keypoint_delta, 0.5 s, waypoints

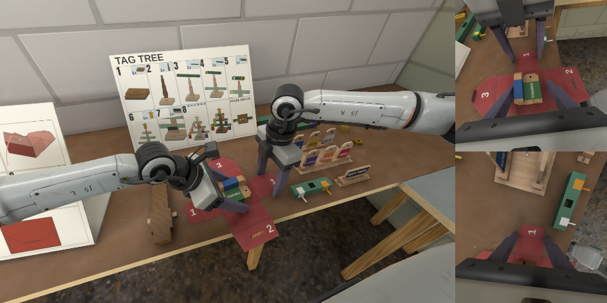R 122 454 355, 0 100 0, 40 0 -92, 74. L 23 448 306, 59 76 26, 40 0 -91, 86. Base. Camera 1246, 0 68 73, 100 0 0

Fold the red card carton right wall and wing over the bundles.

R498484500500501494497500502 L500506500499502499499502499 B500500500
